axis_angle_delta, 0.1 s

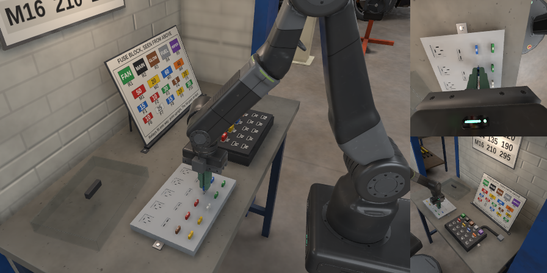R 461 4 31, 0 0 -100, -98 18 0, 4. Base. Camera 279 631 653, 23 -79 -58, -96 -27 -1

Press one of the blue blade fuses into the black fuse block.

position: -0.3 -1.9 2.4; gripper: 0.0
